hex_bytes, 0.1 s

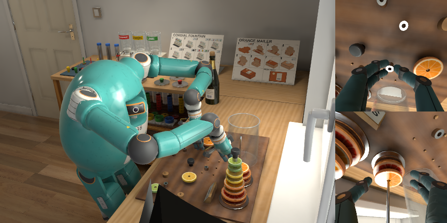R 215 788 1098, 41 90 15, -34 0 94, 84, tips 0 -51 146, 12 49 147, -12 50 147. L 103 815 1287, 14 98 -10, 30 6 95, 10, tips 0 13 146, 12 -13 146, -12 -14 147. Base. Camera 880, -3 44 90, 100 6 0

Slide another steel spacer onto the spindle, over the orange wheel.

8E285B7907FA82E7C67B780086680080079A80080079A800746784756800800800FFF800800800800800800800800800800800800
